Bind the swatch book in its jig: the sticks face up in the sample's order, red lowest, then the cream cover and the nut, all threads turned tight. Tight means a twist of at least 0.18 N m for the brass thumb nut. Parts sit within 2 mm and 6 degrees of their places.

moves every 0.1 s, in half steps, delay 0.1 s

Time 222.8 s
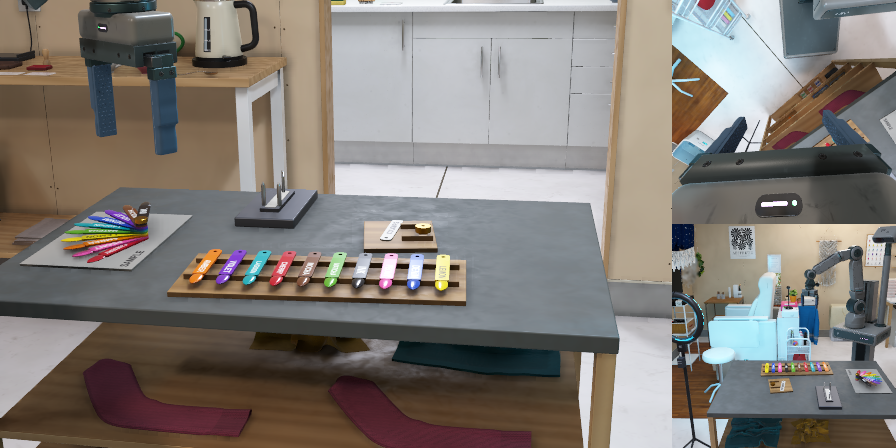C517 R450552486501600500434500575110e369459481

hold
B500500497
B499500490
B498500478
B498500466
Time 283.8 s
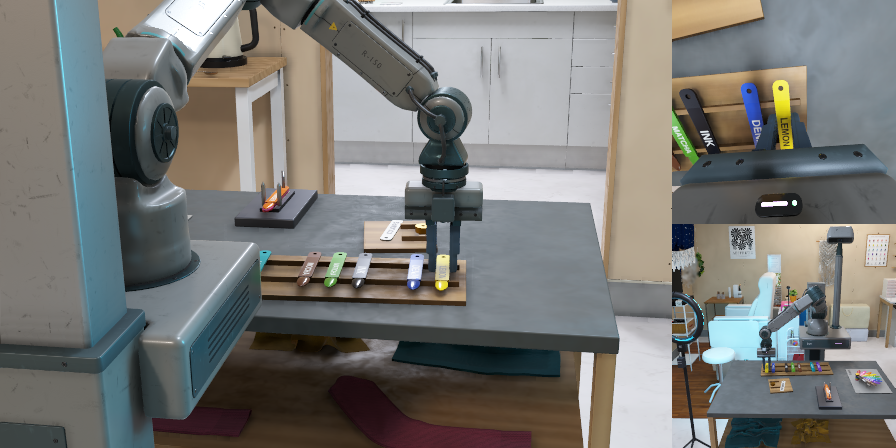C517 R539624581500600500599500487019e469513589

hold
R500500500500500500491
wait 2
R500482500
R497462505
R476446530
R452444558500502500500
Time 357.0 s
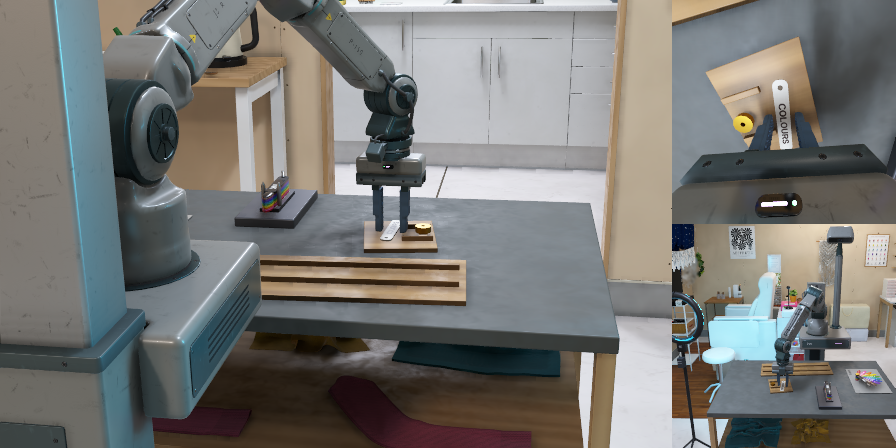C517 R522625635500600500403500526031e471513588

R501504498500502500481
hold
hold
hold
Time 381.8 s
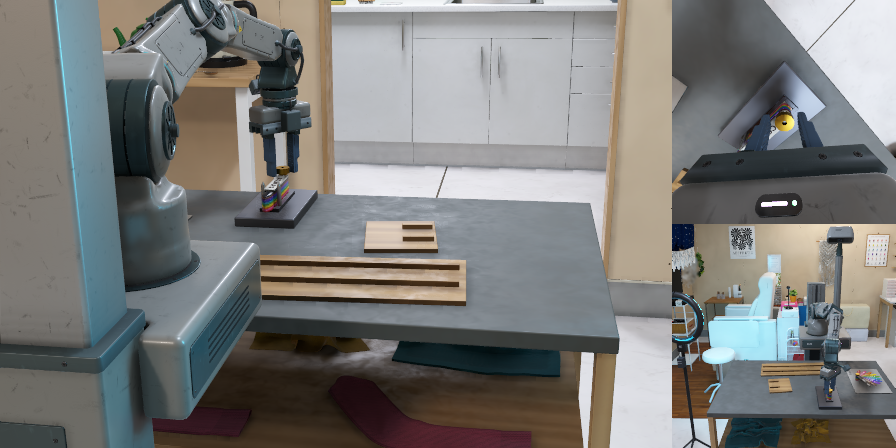C517 R473612684500600500572500569038e447536602

R500498500499392502500
R500498500499394502500
R500500500500394500500
R500500500500392500500
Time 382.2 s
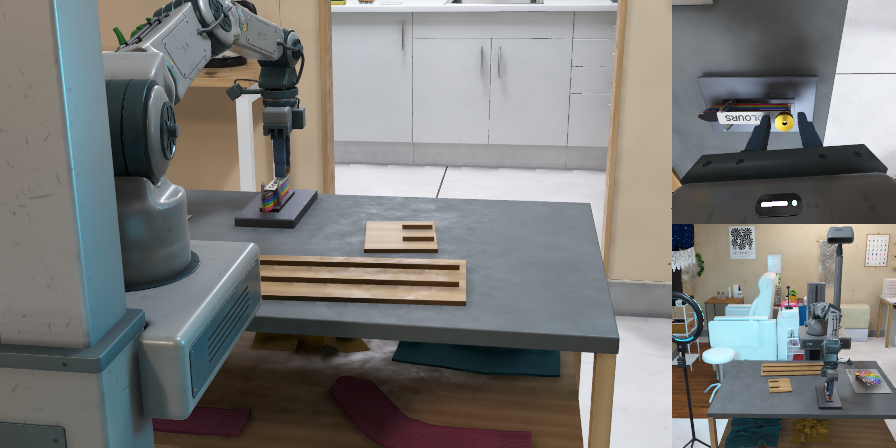C517 R473612684500600500502500600038e449535601

R500500500499392502500
R503500499499394502500e506502501
R501500498500394500500
R498498499500392500500
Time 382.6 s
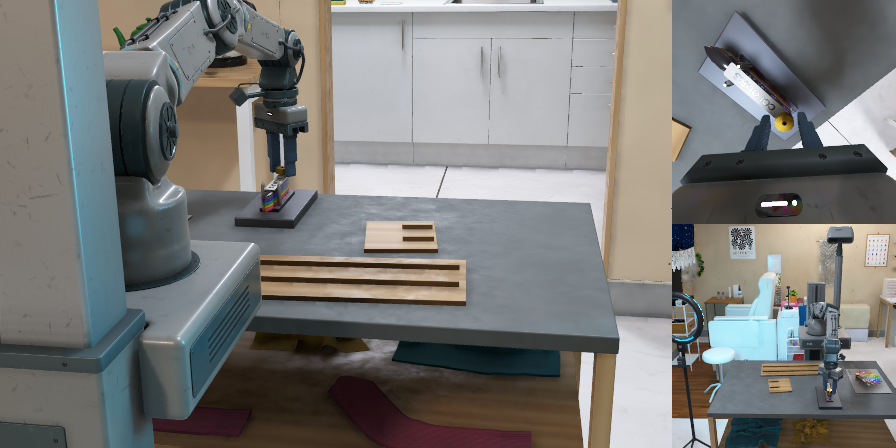C517 R473612684500600500431500572038e450535601

R500498500500392500500
R502500501497392501500
R500500500497392501500
R500500500500394500500
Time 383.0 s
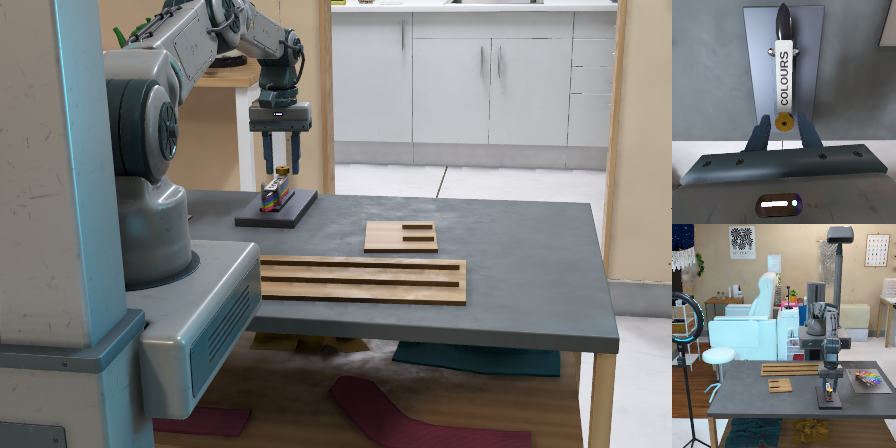C517 R473611684500600500400500501038e452534601

R500500500502394501500
R498498499499392502500
R500498500499392502500
R500500500500392500500
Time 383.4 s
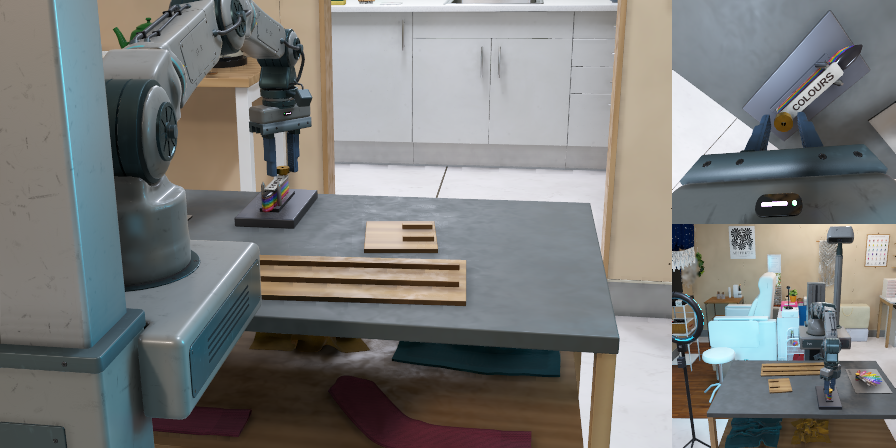C517 R473611684500600500428500430038e454533600

R500500500500394500500
R500500500500394500500
R503500499499392502500
R500498500499392502500
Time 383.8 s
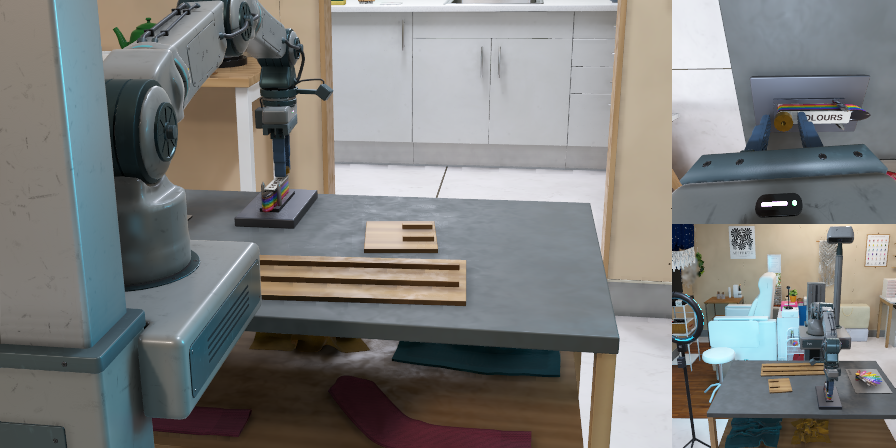C517 R473612684500600500498500400038e457533600

R500500500500394500500
R500500500500394500500
R500500500499392502500
R500500500499396502500
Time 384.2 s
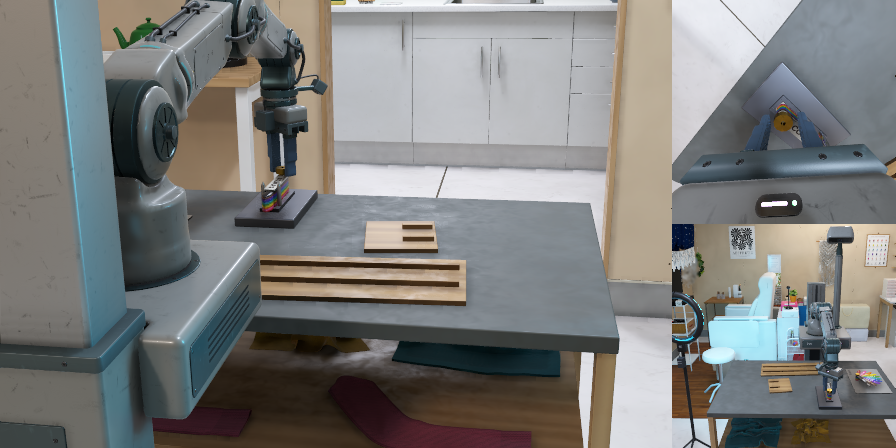C517 R473611684500600500569500428038e459533599

R502500501500428500500
R500500500500470500500
R498500499500494500500
R500500500500500500477e491496499
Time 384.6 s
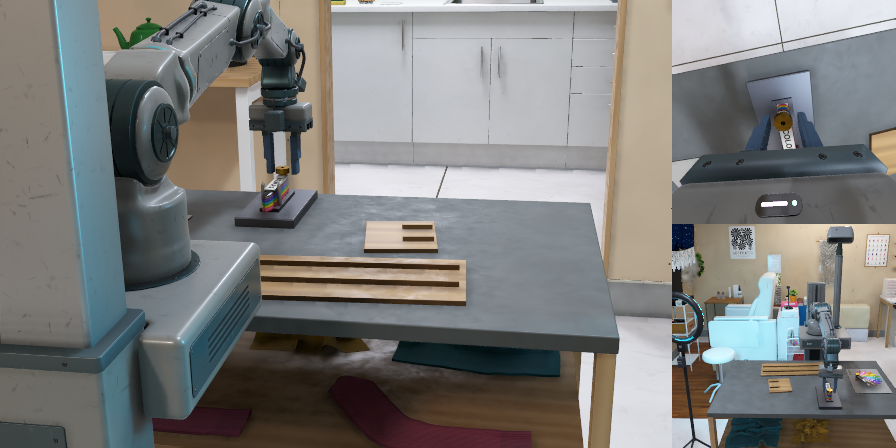C517 R473611684500600500596500472038e461534599

hold
R500500500
hold
hold
hold
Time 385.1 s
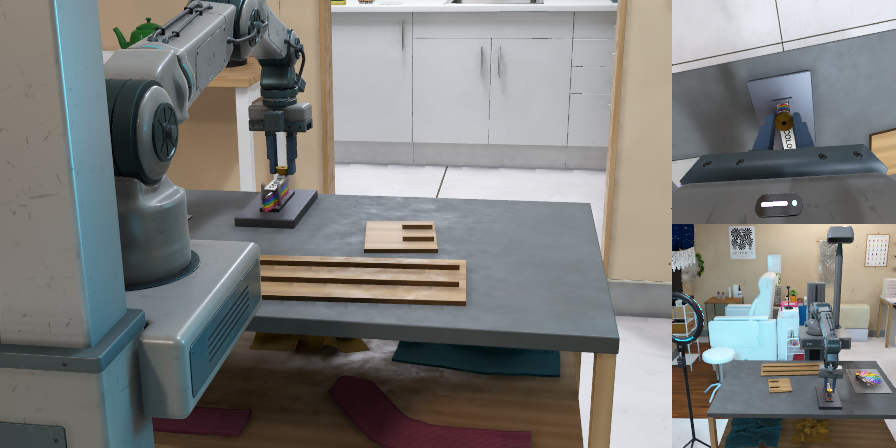C517 R473611684500600500596500472024e460533599

hold
R500502500500544500500
R500502500500588500500
R500502500501606498500
R500502500501606498500
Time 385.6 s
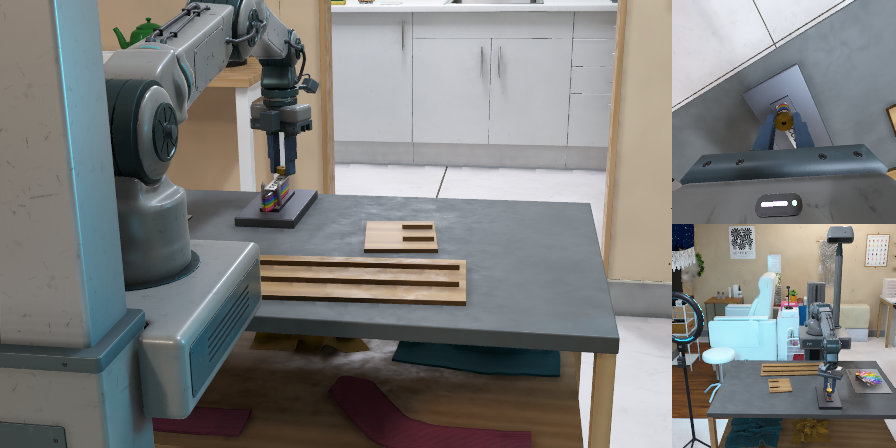C517 R473611684500600500577500436024e459534599

R500504500501608498500
R500504500501608498500
R501504498501608498500
R501504498501606498500
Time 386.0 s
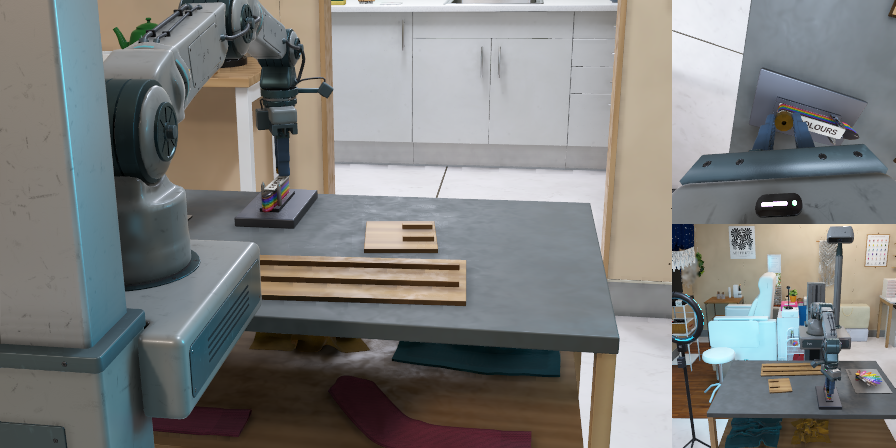C517 R473612684500600500510500400024e457534600

R501504498501606498500
R501504498501608498500
R501504498500608500500
R501504498500608500500
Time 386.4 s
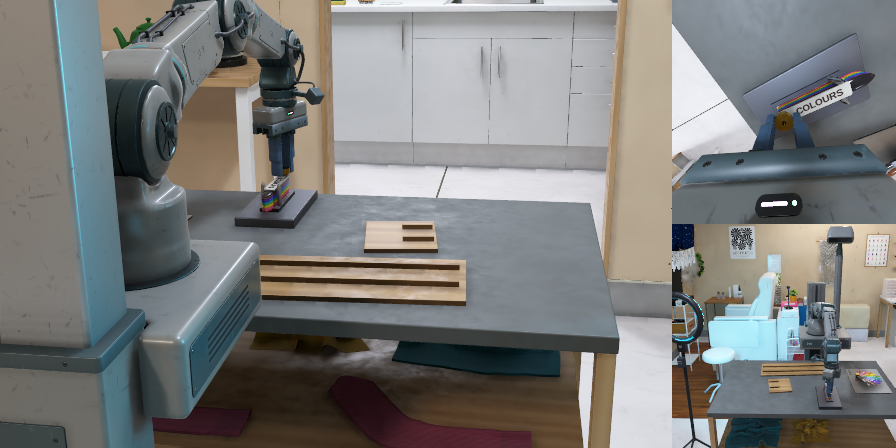C517 R473612684500600500437500423024e455534600

R499504497501608498500
R499504497501608498500
R499504497500608500500
R499504497500608500500
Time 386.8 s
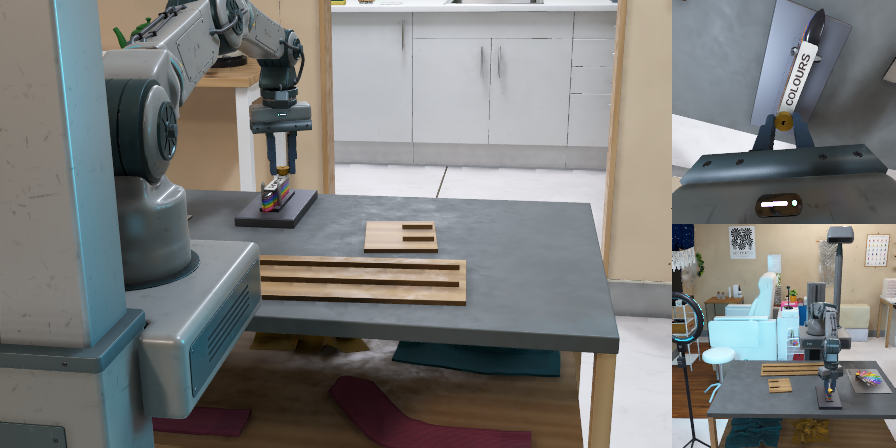C517 R473612684500600501400500490024e453534600

R499504497498606499500
R499504497498606499500
R499504497500608500500
R499504497500608500500
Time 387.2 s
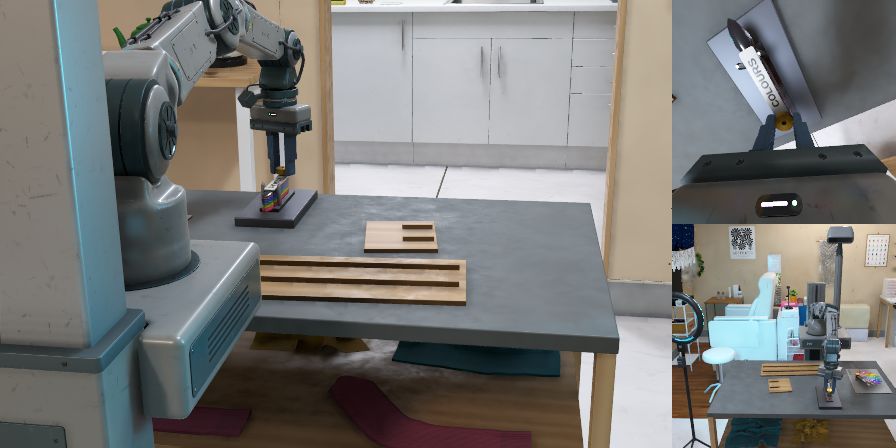C517 R473612684500600500422500563024e451535601

R499504497500608500500
R499506497499608497500
R499506497498608499500e485512503
R499504497500608500500
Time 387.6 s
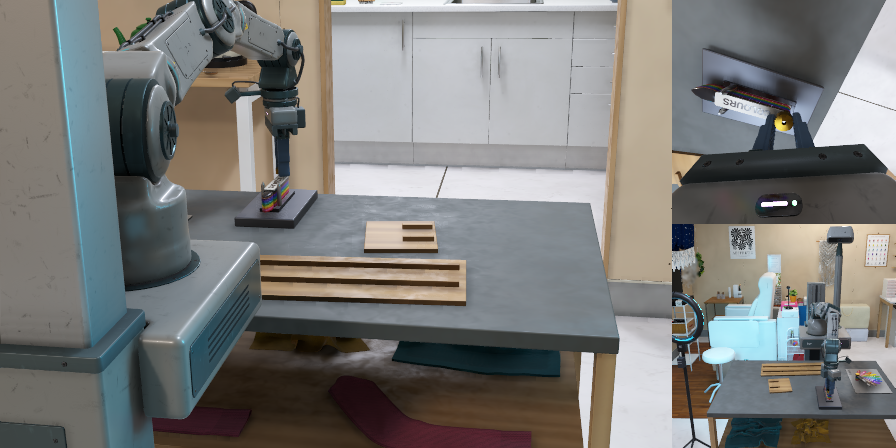C517 R473612684500600500490500600024e449535601

R499504497500606500500
R499504497500606500500
R498504499498608499500
R498504499498608499500
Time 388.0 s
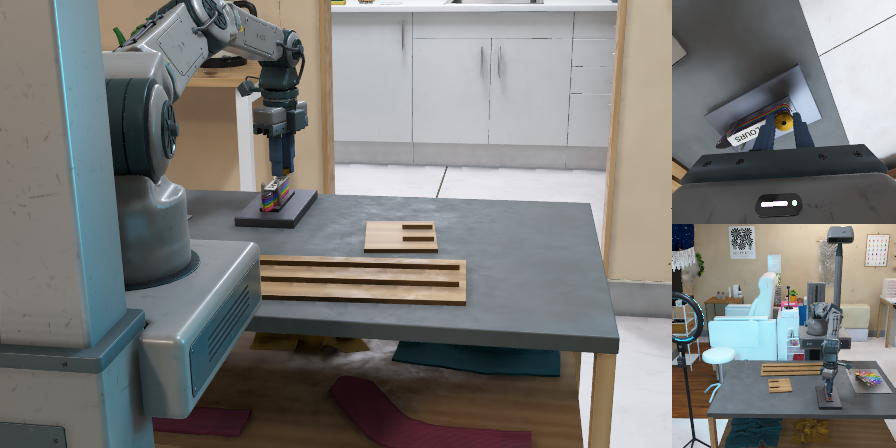C517 R473612684499600501563500578024e447536601

R498504499501608498500
R498504499501608498500
R498504499500608500500
R500504500500600500500
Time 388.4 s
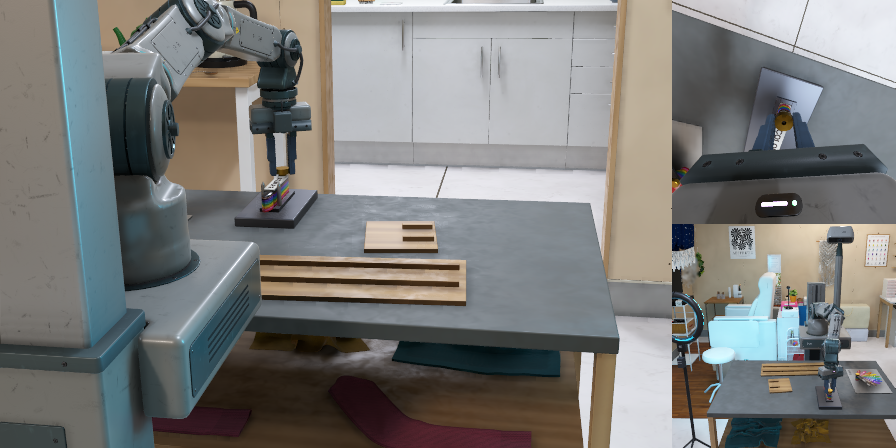C517 R473612684500600501600500510024e445537602

R500504500500564500500
hold
hold
hold
